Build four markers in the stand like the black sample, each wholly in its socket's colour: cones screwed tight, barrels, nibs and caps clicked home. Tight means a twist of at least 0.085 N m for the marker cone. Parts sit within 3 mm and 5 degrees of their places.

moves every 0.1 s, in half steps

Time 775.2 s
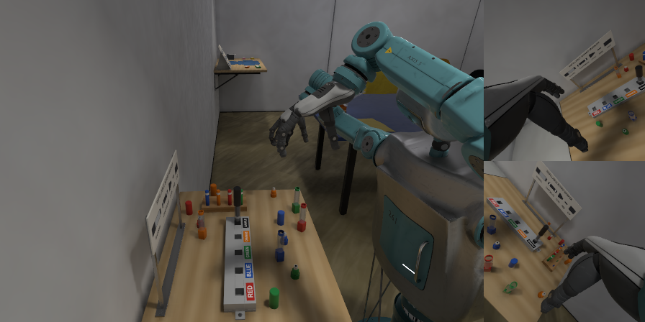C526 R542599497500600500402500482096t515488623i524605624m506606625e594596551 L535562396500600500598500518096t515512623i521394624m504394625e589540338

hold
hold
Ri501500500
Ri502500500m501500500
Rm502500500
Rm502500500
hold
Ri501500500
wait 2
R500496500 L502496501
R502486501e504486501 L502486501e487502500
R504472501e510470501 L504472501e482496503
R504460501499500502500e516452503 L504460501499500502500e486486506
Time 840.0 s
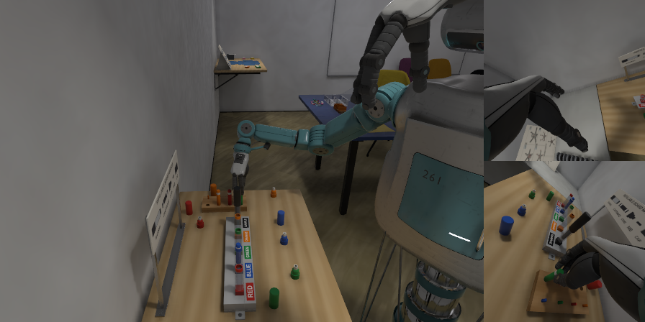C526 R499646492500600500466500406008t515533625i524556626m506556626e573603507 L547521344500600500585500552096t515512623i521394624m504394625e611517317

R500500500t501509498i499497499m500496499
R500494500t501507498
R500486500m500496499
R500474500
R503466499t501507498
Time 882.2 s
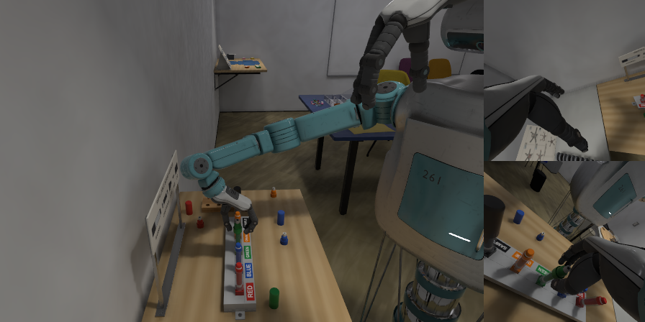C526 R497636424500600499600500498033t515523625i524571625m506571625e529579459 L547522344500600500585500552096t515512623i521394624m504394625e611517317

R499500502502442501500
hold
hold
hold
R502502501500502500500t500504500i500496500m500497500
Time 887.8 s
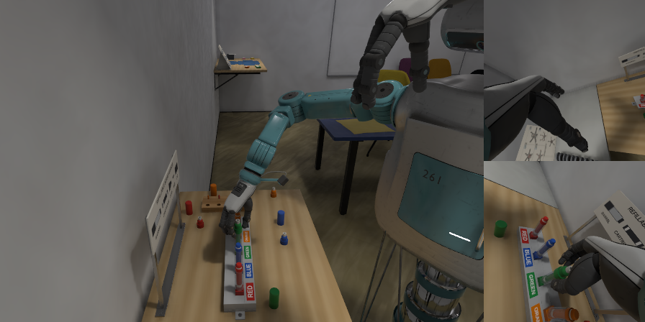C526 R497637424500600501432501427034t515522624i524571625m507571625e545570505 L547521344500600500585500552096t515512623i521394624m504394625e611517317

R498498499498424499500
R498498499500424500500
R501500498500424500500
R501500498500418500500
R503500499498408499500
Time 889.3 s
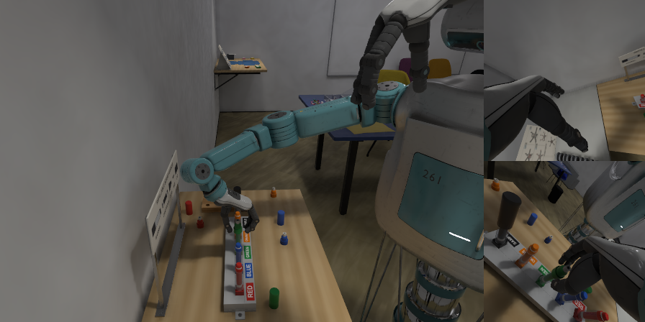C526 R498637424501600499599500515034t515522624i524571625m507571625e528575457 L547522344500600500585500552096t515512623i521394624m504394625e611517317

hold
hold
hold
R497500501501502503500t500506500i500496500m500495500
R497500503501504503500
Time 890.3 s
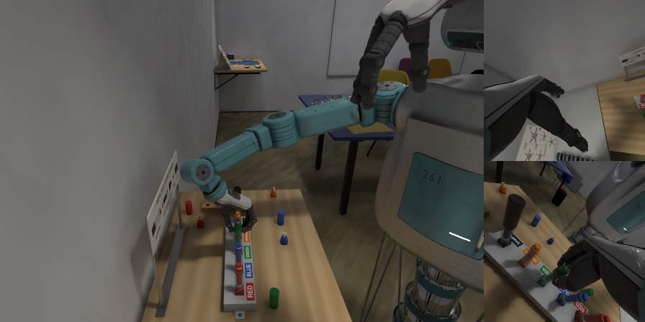C526 R497637425499600500599500515021t515529625i524565625m507564625e528574457 L547522344500600500585500552096t515512623i521394624m504394625e611517317

R499502502500506500500t500503499i501500500m499499499
R500502500500506500500t501510498i500499499m499497499
R500500500500512500500t501514497i499498499m500495498
R500500500500544500500t501508498i499498499m500497499
R500500500500580500500t501508498i499496499m500495498e504504560
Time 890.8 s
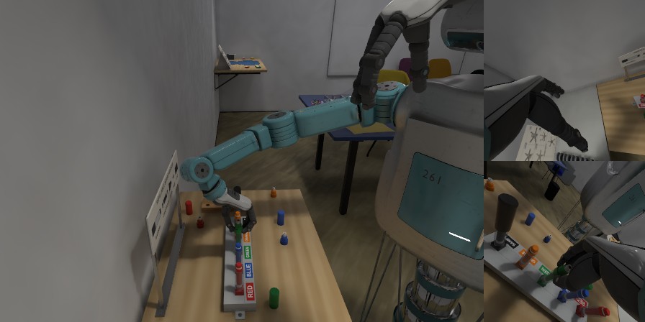C526 R497637425499600501600501498018t515531624i524564625m506564625e528575460 L547522344500600500585500552096t515512623i521394624m504394625e611517317

R500500500500598500500t501508498
R501500498500600500500t501510498i499495499m500494498
R501500498498602499500t501512497i499494499m500493498
R501500498498602499500t501513496i499494498e533494602
R500500500498602499500t501514496i499494498m500493497
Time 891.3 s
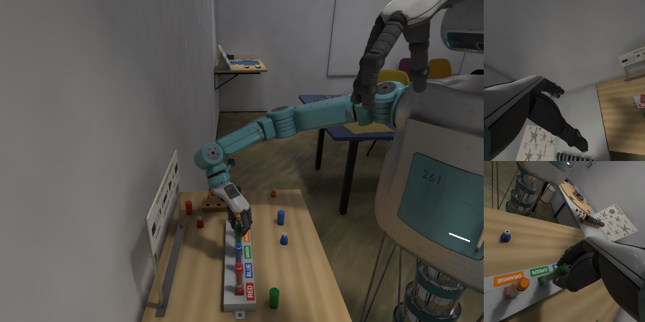C526 R497637425500600501567501426018t515530624i523563625m506563625e534576484 L547521344500600500585500552096t515512623i521394624m504394625e611517317

R498500499498602499500
R499500497499600502500
R499500497499596502500
R501500498497588501500
R500500500498578499500
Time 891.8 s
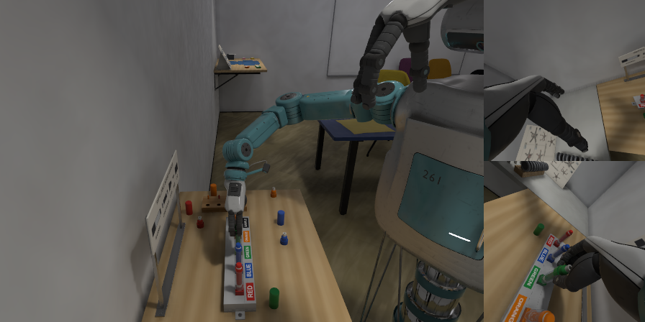C526 R497637424500600502476501403017t515531624i523563625m507563625e543571502 L548521344500600500585500552096t515512623i521394624m504394625e611517317

R501500498498574499500
R501500498498574499500
R501500498498576499500
R498500499500580500500
R498500499500592500500
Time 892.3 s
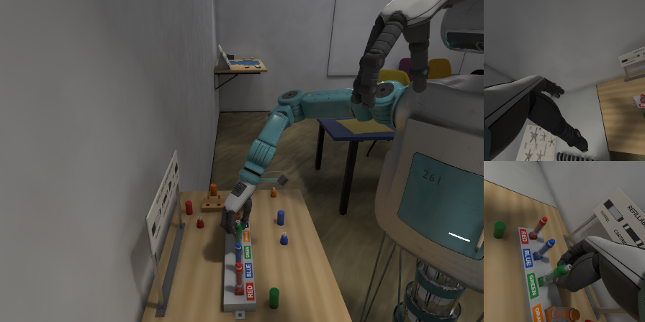C526 R497637424501600500425501434017t515531624i523563625m507563625e544571504 L547521344500600500585500552096t515512623i521394624m504394625e611517317

R498500499499600502500
R498500499499602502500
R497500501500604500500e471542432
R497500501500604500500
R499500502502602501500
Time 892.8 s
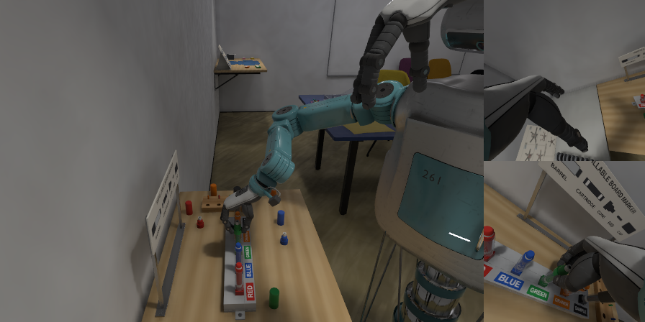C526 R497637424500600498404501526018t515531624i523563625m507563625e539581490 L547521344500600500585500552096t515512623i521394624m504394625e611517317

R500500500503602499500
R502500501503584499500
R502500501503546499500
hold
Rt500509497i500496499m499495498
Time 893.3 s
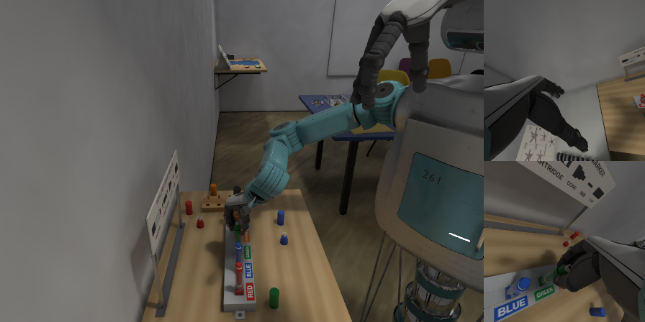C526 R497637424500600499433501574018t515531624i523563625m507563625e536588475 L547522344500600500585500552096t515512623i521394624m504394625e611517317

hold
Rt500505499i500498500m500497499
R500500500500498500500t500501500i499500500m501500500
R500500500500490500500t500499500i499501500m501501500
R497500501500480500500t500499500i500502500m500502500
R497500503500460500500t500498500i500502500m500502500e503478539
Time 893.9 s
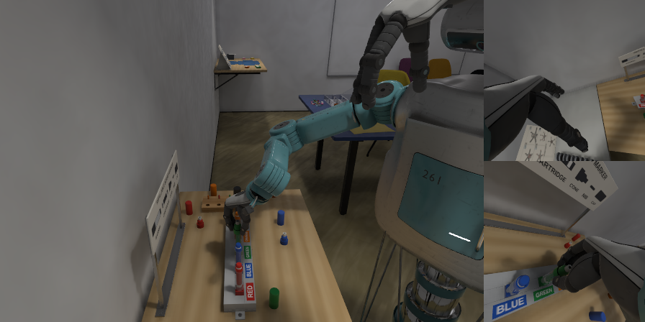C526 R497637424500600499429501571021t515529624i523564625m507564625e536588477 L547521344500600500585500552096t515512623i521394624m504394625e611517317

R497500503500428500500t500498500i500503500m500503500
R497500501500402500500t500494500i500505500m500505500
R500500500500392500500t500494500m500505500
R500500500500390500500t499494500
R503500499498390499500t500499500
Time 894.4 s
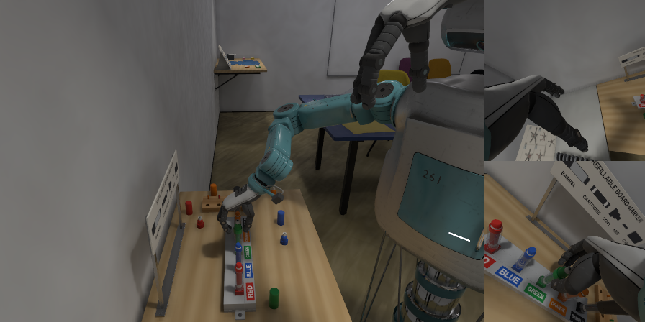C526 R496637424501600500400501493033t515522625i524570625m507570625e541578496 L547521344500600500585500552096t515512623i521394624m504394625e611517317

R503500499498394499500i500501500
R501500498498404499500e513454533
R500498500498412499500t500501500e500454515
R497498501498420499500
R497498501498426499500
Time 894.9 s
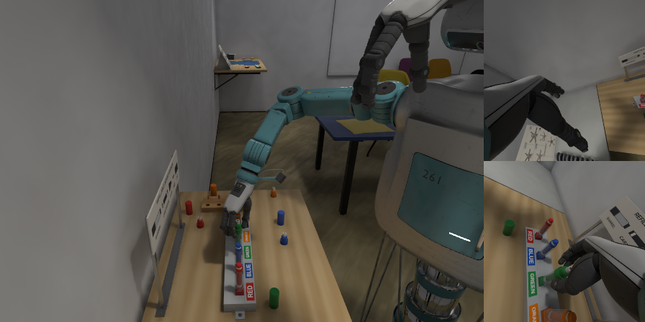C526 R497637424501600501440501420033t515522625i524571625m507571625e544567504 L547522344500600500585500552096t515512623i521394624m504394625e611517317

R498498499500430500500
R501498498500426500500
R501500498500422500500
R503500499498416499500
R503500499498406499500
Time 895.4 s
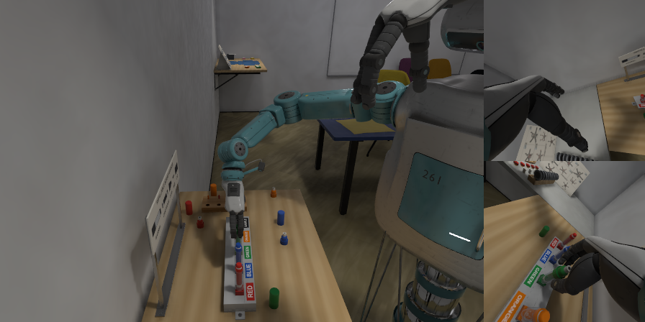C526 R497637424501600501504501400033t515523625i524571625m507571625e540570497 L547521344500600500585500552096t515512623i521394624m504394625e611517317

R503500499500396500500e460518420
R501500498499392502500
R500500500499390502500
R502500501502390501500
R502500501502390501500
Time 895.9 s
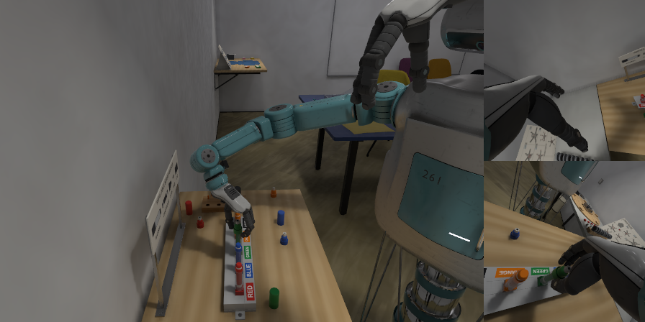C526 R497637424500600499585500447033t515523625i524571625m507571625e530574473 L547521344500600500585500552096t515512623i521394624m504394625e611517317

R499500502504390501500e482488398
R499500502504396501500
R497498501504434501500
R499500502502474501500
hold
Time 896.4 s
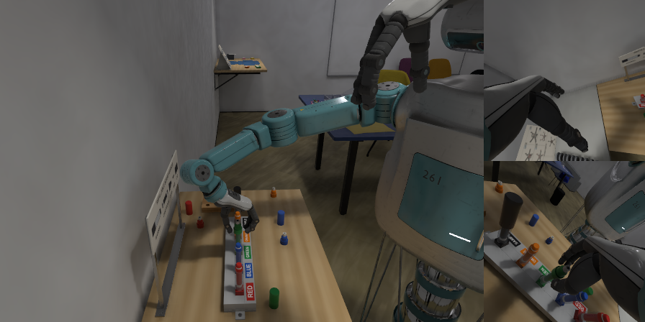C526 R497637424500600500599500513033t515523625i524571625m507571625e528573457 L547522344500600500585500552096t515512623i521394624m504394625e611517317

hold
hold
hold
R497500501499504502500t500506500i500495500m500495500
R497500503499506502500
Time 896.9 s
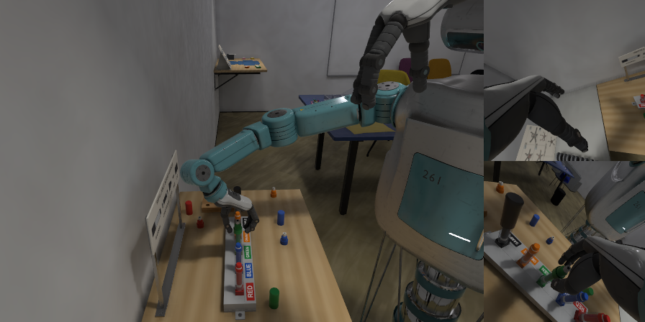C526 R497637425500600500599500513032t515523625i524570625m507570625e528573457 L547522344500600500585500552096t515512623i521394624m504394625e611517317

R497502501500506500500i500495500m500495500
R498502499500506500500t500505500i500495500m500495500
R500500500500506500500t500500499i500495500m500495500
R502500501500506500500t500499500i500495500m500495500
R500500500500506500500t500504499i500499499m500499499
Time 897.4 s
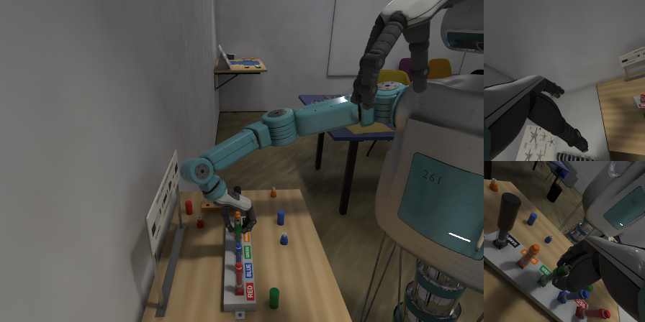C526 R497637425499600500600501507021t515527624i524563626m507563626e528573458 L547521344500600500585500552096t515512623i521394624m504394625e611517317

R500500500500504500500t501511498i499498499m500498499
R500500500500504500500t501517495i499496498m499496497
R500500500500512500500i499494498m499494497
R500500500500546500500i499493498m499493497
R501500498500582500500t502513497
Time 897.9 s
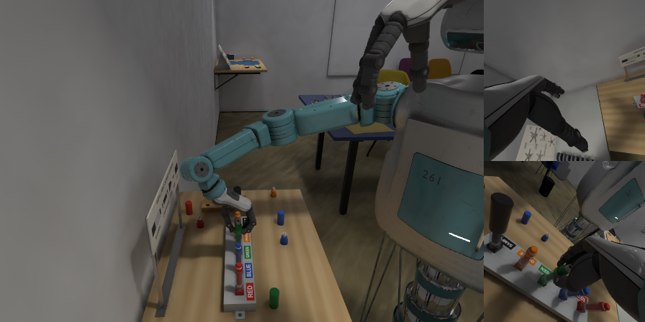C526 R497637425499600500600501491018t515531624i524563625m506563625e528574461 L547522344500600500585500552096t515512623i521394624m504394625e611517317

R500500500500600500500e514500590
R500500500500604500500
R501500498498604499500
R501500498498604499500
R498500499498604499500
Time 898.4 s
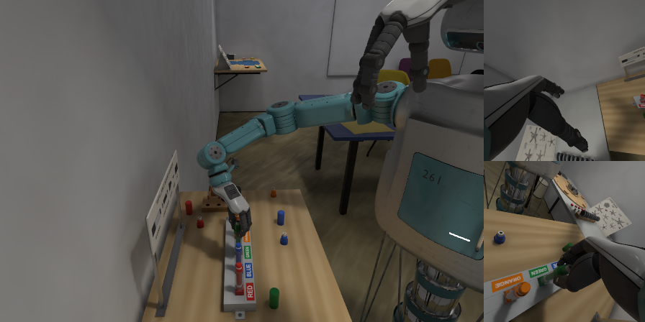C526 R497637424500600501560501420018t515531624i524563625m506563625e534573486 L547522344500600500585500552096t515512623i521394624m504394625e611517317

R499500497498602499500e539472583
R501500498498594499500
R501500498500586500500
R498500499500580500500
R498500499498574499500
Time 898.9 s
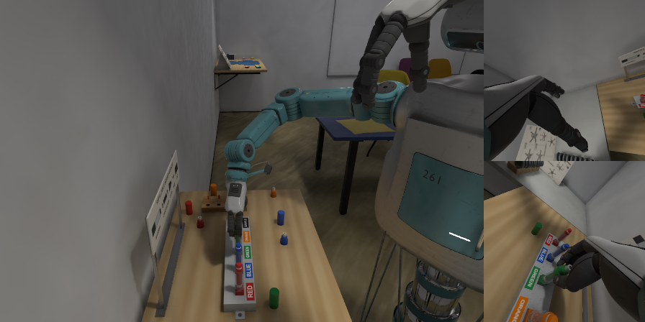C526 R497637424501600502472502404017t515531624i524563625m506563625e542567502 L547521344500600500585500552096t515512623i521394624m504394625e611517317

R501500498498570499500
R501500498500572500500
R501500498500574500500
R498500499499578502500
R498500499499586502500
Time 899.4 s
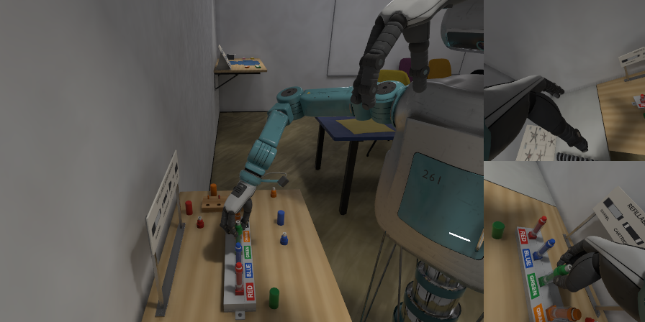C526 R497637424501600501419501441017t515531624i524563625m506563625e543568503 L547521344500600500585500552096t515512623i521394624m504394625e611517317

R498500499499598502500
R498500499499604502500
R498500499500606500500
R497500501500606500500
R499500502502604501500
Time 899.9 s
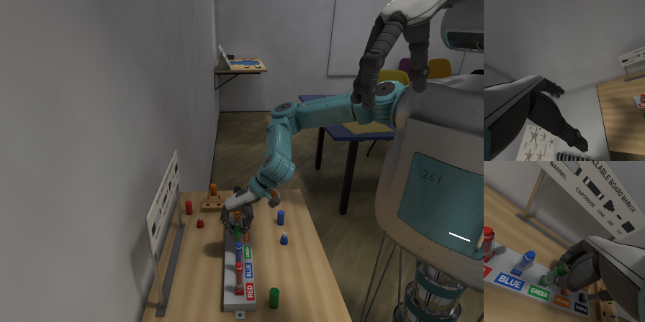C526 R497637424500600499404501529017t515531624i524563625m506563625e537578489 L547521344500600500585500552096t515512623i521394624m504394625e611517317

R502498501502574501500e480524435
R502498501503534499500
hold
hold
R500500500500500500500
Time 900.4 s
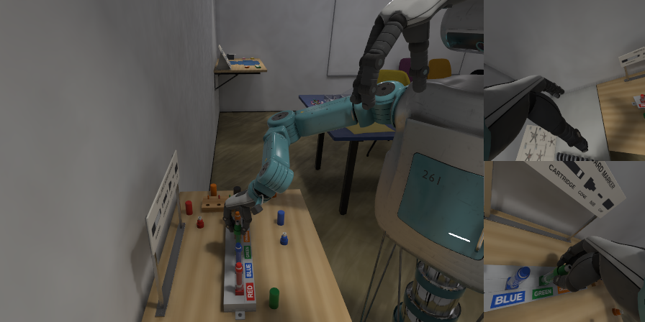C526 R497637424500600499419500558017t515531624i524563625m506563625e534582480 L547521344500600500585500552096t515512623i521394624m504394625e611517317

hold
Rt502509498i499495499m500496499
R500498500500498500500t500502500i500499500m500499500
R500500500500492500500t500499500i500501500m500501500
R497500503500484500500t500499500i500502500m500501500
R496500505500466500500t500498500i500502500m500502500
R496500505500434500500t500498500i500503500m500503500
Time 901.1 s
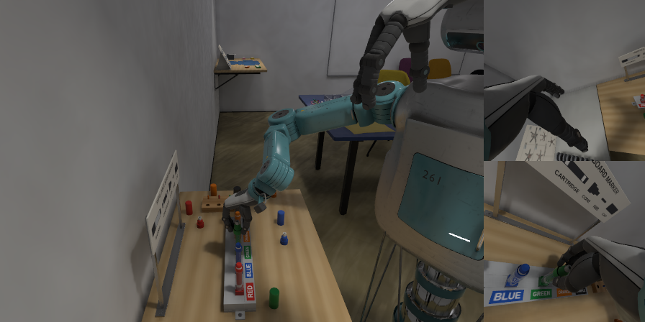C526 R497637424500600499412500547022t515528625i524565625m506565625e535580484 L547522344500600500585500552096t515512623i521394624m504394625e611517317

R497500503500408500500t500494500i500505500m500506500
R499500502500394500500t500494499i500505500
R501500498500392500500
R501500498500394500500t501499500m501501500e527456554
R501502498499398497500
